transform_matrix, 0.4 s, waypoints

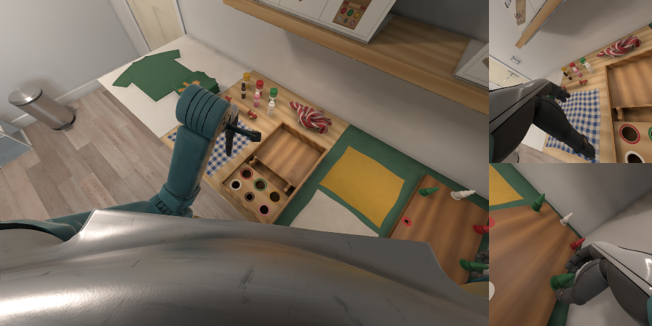R 128 -696 61, -1 -8 -100, 74 -67 5, 43, tips 15 18 124, 24 76 126, 7 76 125. L 403 73 238, 0 0 -100, -100 0 0, 96, tips 15 12 123, 21 -106 124, 4 -106 125. Base. Camera 115 6 630, 45 4 -89, 10 -100 0
right matrix: 0.673 0.739 -0.011 0.128 0.736 -0.672 -0.084 -0.696 -0.069 0.048 -0.996 0.061; gripper: 0.043; thumb: 0.015 0.018 0.124; index: 0.024 0.076 0.126; middle: 0.007 0.076 0.125
left matrix: 0.000 -1.000 0.000 0.403 -1.000 0.000 0.001 0.073 -0.001 0.000 -1.000 0.238; gripper: 0.096; thumb: 0.015 0.012 0.123; index: 0.021 -0.106 0.124; middle: 0.004 -0.106 0.125
base: 0.000 0.000 0.000

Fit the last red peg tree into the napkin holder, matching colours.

right matrix: 0.671 0.741 -0.012 0.118 0.738 -0.670 -0.083 -0.669 -0.069 0.047 -0.996 0.122
left matrix: 0.000 -1.000 0.000 0.403 -1.000 0.000 0.000 0.073 0.000 0.000 -1.000 0.238
